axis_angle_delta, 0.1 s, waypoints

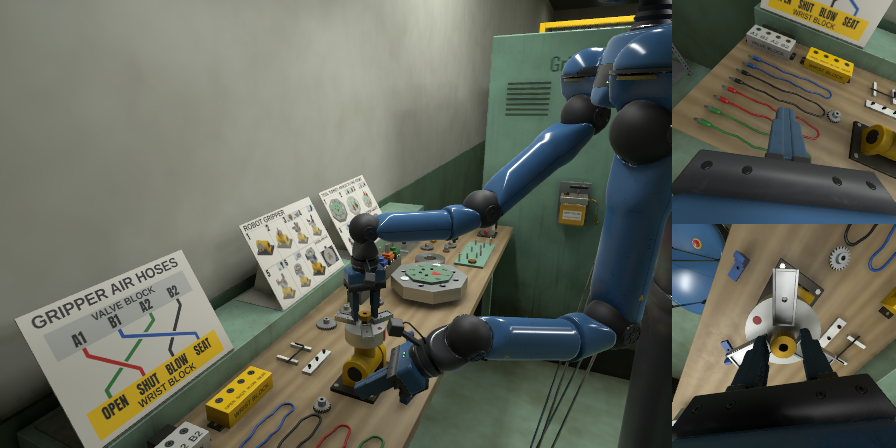R 599 105 995, 1 0 -100, 87 50 1, 41. L 539 405 999, 82 5 -57, 5 -100 0, 0. Base. Camera 388 1111 1542, 26 -92 -29, -97 -26 -3

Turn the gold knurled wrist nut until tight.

right position: -0.1 0.0 0.0; rotation: 0.00 0.00 1.00 29.0
left position: 0.0 0.0 0.0
base: 0.0 0.0 0.0
